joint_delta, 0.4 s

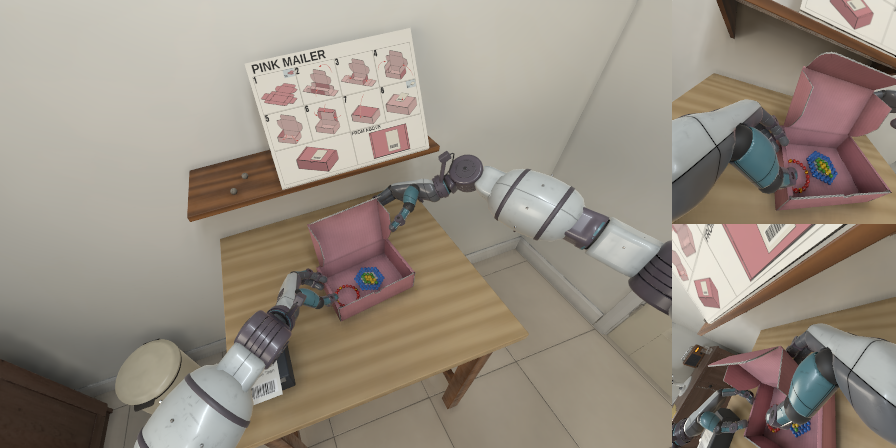R joints 86 44 -55 77 117 -56 29, 835 -135 950, -36 86 -35, 91 26 -31, 86, tips 21 5 153, 30 111 155, 6 112 154. L joints 70 51 -56 115 38 -43 94, 734 73 864, 12 -75 -65, -97 -21 7, 41, tips 24 -28 153, 31 -90 154, 6 -89 154. Torso joints 411. Base. Camera 293 122 1551, 68 -16 -71, -33 -94 -11

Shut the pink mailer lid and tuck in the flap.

R504517492539471523520496t500503500i500499500m500499500 L502499496497506499495501t497500500i499502500m500499500 B500500500
